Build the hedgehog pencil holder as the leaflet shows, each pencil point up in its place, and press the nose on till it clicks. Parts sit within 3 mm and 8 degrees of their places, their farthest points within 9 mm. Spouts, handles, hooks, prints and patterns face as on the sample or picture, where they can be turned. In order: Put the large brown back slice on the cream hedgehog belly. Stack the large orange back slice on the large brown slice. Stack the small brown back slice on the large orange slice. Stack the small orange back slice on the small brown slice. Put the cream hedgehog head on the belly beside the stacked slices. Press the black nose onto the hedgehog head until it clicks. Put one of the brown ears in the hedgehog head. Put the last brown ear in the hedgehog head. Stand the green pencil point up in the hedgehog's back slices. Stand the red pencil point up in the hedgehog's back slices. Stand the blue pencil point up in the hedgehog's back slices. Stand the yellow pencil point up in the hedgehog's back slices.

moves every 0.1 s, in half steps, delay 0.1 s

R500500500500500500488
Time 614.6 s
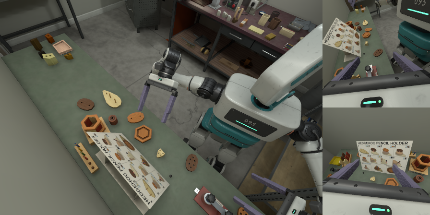C557 R499650333471563428424530557128e507671420 L597671266446561559578509562128e689676247

R489508509500502500500 L499488499500498500500
R474520525501508501500 L497468494500496500500
R455532542503514503500 L493450490500494500500
R439544556506516503500 L491442489500492500500
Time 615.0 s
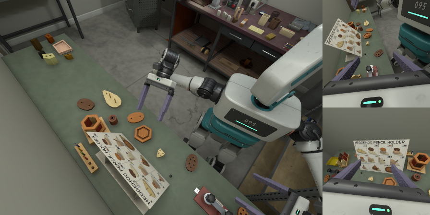C557 R495653336467563430426529560116e508674420 L596667265445561558577509563128e689674247

R430552563506518503500e542552528 L493438487500492500500
R426554567506522503500e554540548 L493436487500492500500
R427554569506522503500e558530549 L494436489500492500500
R427552569506520503500e552530535 L493436487500490500500
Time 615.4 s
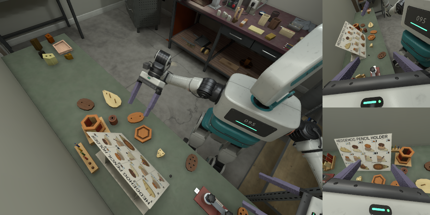C557 R480664350457565438435525571116e517685426 L594653263442561554573509568128e685666244

R426552567506522503500e543530521 L493436487500490500500
R426552567506522503500 L491436489500492500500
R425552564509522503500 L491444489501492501500
R423554562509522503500 L493454490501494501500
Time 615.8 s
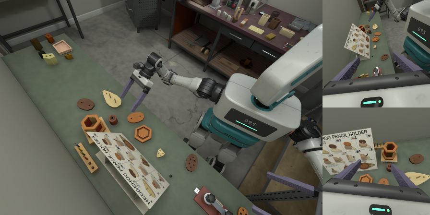C557 R464675365447567448446521582116e527692431 L593639260439561550568509573128e680657243

R421554557506522503500 L497470492499496501500
R419554553506520503500 L500488497
R416552548506520503500 L500498500
R414552545506522503500
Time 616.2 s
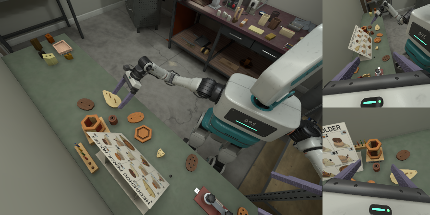C557 R446687378439569460459516590116e531695433 L592634259437561549566509574128e679652243

R411552539507522501500
R409552535507522501500
R409550530506522503500
R407550525506522503500
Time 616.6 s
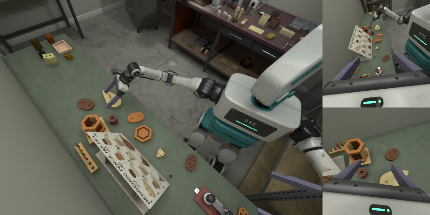C557 R427699387434570474474511596116e529694432 L592634259437561549566509574128e679652243

R404550523506522503500
R404550523506520503500
R406548521506520503500e453460477
R407548520504520501500
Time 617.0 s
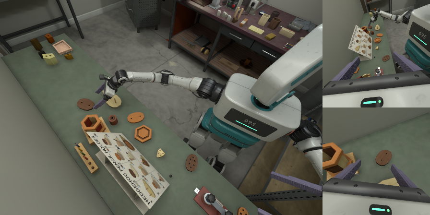C557 R407711393430571488489506599116e521689428 L592634259437561548566509574128e679652243

R416542519504520501500e449460460
R431534515504516501500e455466457
R441528510503512503500
R447522510501512501500
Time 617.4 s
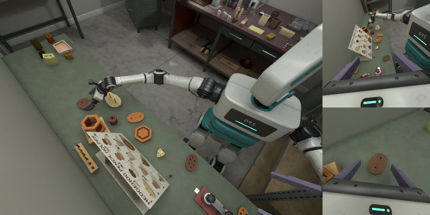C557 R390721397430571500502502600116e510680420 L592634259437561548566509574128e679652243

R455518510501510501500
R463510510501508501500
R479504505e485490472
hold
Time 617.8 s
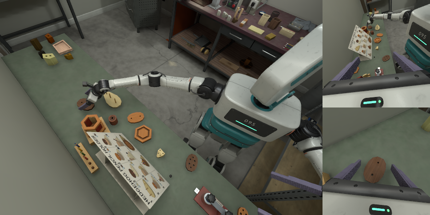C557 R382725400430571506508500600116e503675411 L592634259437561548566509574128e679652243

hold
hold
hold
R500498500500502500500
R499510501
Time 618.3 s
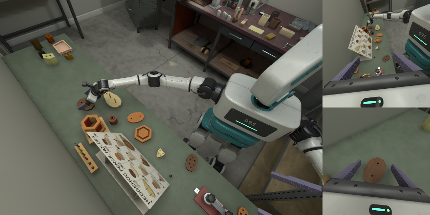C557 R382725400430571506508500600116e503674410 L592634259437561549566509574128e679652243

R497530500
R499542499
R499538499
R499522499
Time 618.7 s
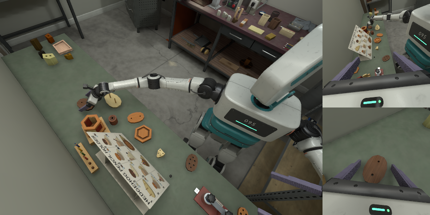C557 R381731400430571506509500600116e503676407 L592634259437561549566509574128e679652243

R500510500
hold
hold
R500500500501500501460
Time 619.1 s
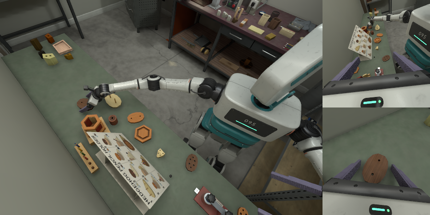C557 R381733400430571506509500600116e502678406 L592634259437561549566509574128e679652243

R500500500501500501460
R500498500500500500460
hold
R500500500500500500460
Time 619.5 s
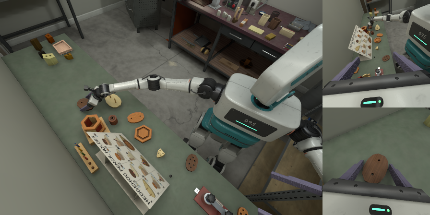C557 R381733400429571507509500600091e503678406 L592634259437561549566509574128e679652243

R500500500500500500490
R500500500500500500490
R500500500500500500490
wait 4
R500480500
R500458500
R500434500
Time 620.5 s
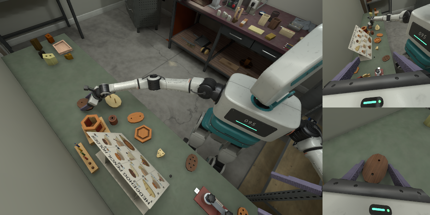C557 R381732399429571507509500600091e503677407 L592634259437561549566509574128e679652243

R501426499
R500434500
R500454500
R500476500
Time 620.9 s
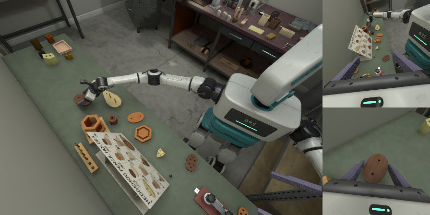C557 R381718400430571507509500600091e502670411 L592634259437561549566509574128e679652243

hold
hold
hold
B500500497
B500500487
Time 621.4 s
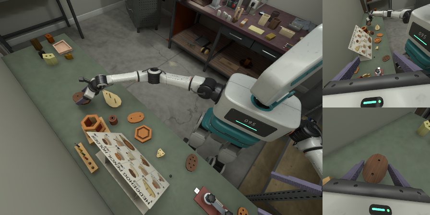C557 R381715400430571507509500600091e502668411 L592634259437561549566509574128e679652243

B500500472
R499500504 L497500503 B500500457
R500500506 B500500446
B500500437
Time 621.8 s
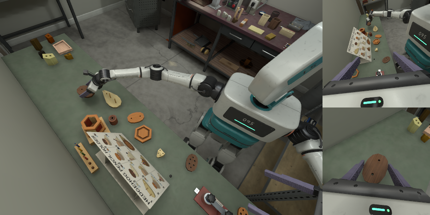C557 R385715419430571512517500599091e506668421 L584634262441560553572509569128e669652240

R500500503 L500500500 B500500431
R500500503500502500500 B500500428
B500500429
B500500432
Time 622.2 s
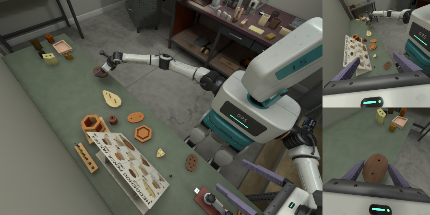C557 R402714468434571526537500593091e521668445 L565634274453561564584509553128e644652235

B500500439
B500500449
B500500461
R500498497 B500500474
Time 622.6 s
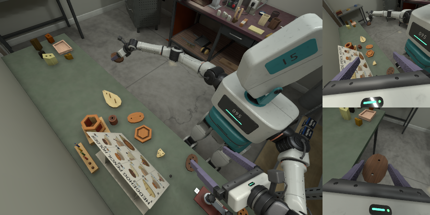C557 R426715509440571538554500584091e539668464 L550634288466561572593509536128e620652234

R498498496 B500500489
R497500494 L501500496
hold
hold
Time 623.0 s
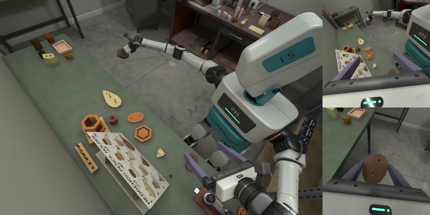C557 R433715518442571541558500582091e543668468 L546634291469561573594509532128e614652235

hold
R499496477
R499490452500498500500
R498486426
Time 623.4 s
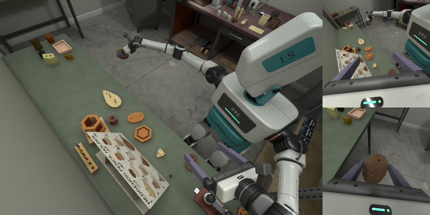C557 R432714516442571541558500582091e544668469 L546634291469561573594509532128e614652235

R496484408500496500500
R496482397500496500500
R497482395499496499500e494496497
R496484397499496499500e490496493
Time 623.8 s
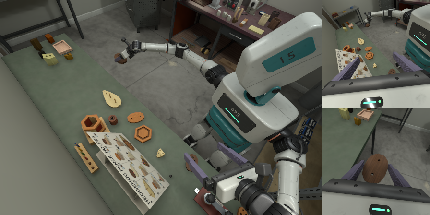C557 R431711497441570540556499583091e546666471 L546634291469561573594509532128e614652235

R496486397497494500500
R496490397
R494492395500496500500
R493494394500494500500
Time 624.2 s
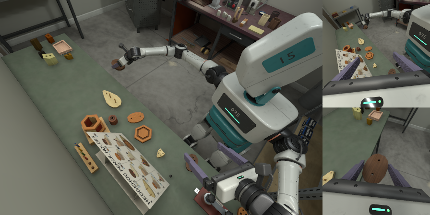C557 R431708475440571538554500584091e543667468 L547634291469561573594509532128e614652235

R496496394
R496498394500496500500
R494500395500496500500
R494504395500496500500
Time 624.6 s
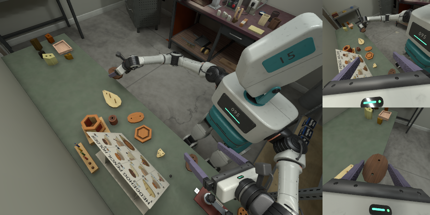C557 R429707451439571536551500586091e536677459 L546634291469561573594509532128e614652235

R494508395500496500500e469514451
R496510394500494500500e469498457
R496508397e469494454
R497512401499496501500e469488457
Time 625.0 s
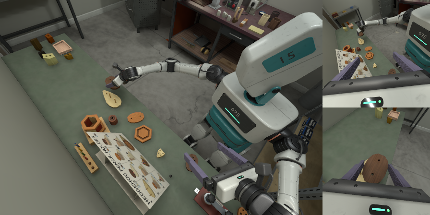C557 R428708428438571535548499588091e528680448 L546634291469561573594509532128e614652235

R496514414499496501500e473492458
R498522446e485496475
R499526477499498499500e494492495
R500518494
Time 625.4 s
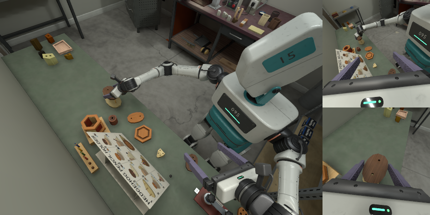C557 R427712411437570533546500589091e523679439 L546634291469561573594509532128e614652235

hold
hold
R500500500
hold
R503504500501498501500
